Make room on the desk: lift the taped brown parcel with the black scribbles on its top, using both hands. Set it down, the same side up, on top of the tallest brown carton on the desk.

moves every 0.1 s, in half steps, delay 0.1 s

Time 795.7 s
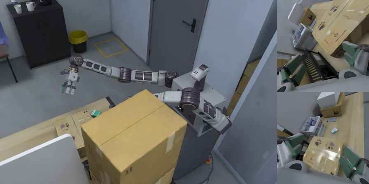C543 R393782539478564427450557565112e487796611 L459819499431562462491545589112e582734488

R506536500e500538494 L504538498e496548499
R504538501e500540494 L504538498e496548499
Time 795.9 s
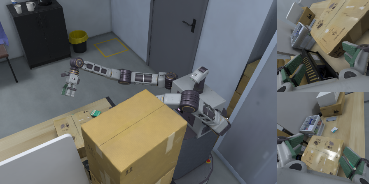C543 R393786539478564427450557565112e487800611 L459823499431562462491545589112e582739488

R504536501e499538492 L503536500e496548499
R504532498e499534489 L503532500e496546499
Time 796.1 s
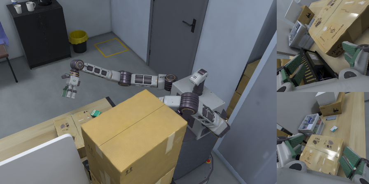C543 R393790539477564427450557565112e487804611 L459827499431562462491545589112e582743488

R504524498e499528489 L503526500e497544497
R504518498e499520492 L503518500e497534497
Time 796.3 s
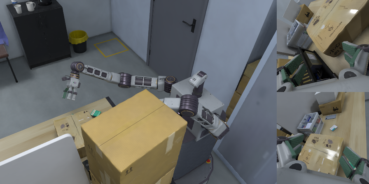C543 R393794539478564427450557565112e487809610 L459831499431562462491545589112e582748488

R503512500e500514494 L503512500e494524498
R504504501 L503506500e493514499
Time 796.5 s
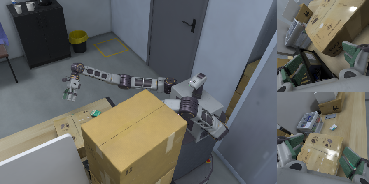C543 R393796538478564427450557565112e487811610 L459833499431562462491545589112e583751488

hold
hold
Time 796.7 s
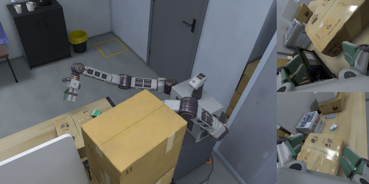C543 R393796539478564427450557565112e487812610 L459834499431562462491545589112e583752488

hold
R503502500 L503502500
R503514500e500514494 L503514500e494522498
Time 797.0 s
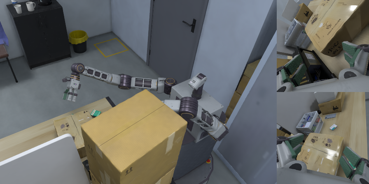C543 R393797539478564427450557565112e487812610 L459834499431562462491545589112e582752488

R503532500e500532494 L503530500e494540498
R503548500e500546497 L504546498e493552499
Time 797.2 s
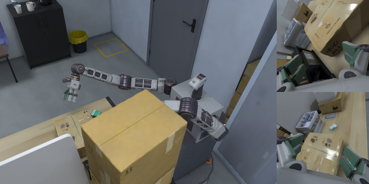C543 R393799539477564427450557565112e487813610 L459836499431562462491545589112e582753488

R504548498e500548497 L501550498e492552501
R504542498e500544497 L501544498e492548501
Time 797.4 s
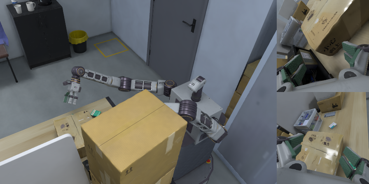C543 R393805539478565427450557565112e487819610 L459842499432562462491545589112e582758488

R504534498e500536494 L503534500e496544499
R506532500e500536494 L503532500e496544499
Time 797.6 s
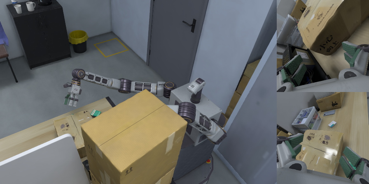C543 R393810539477564427450557565112e487824611 L459847499431562462491545589112e582763488

R506534500e500536494 L503534500e496544499
R503526500e499530492 L503528500e497542497
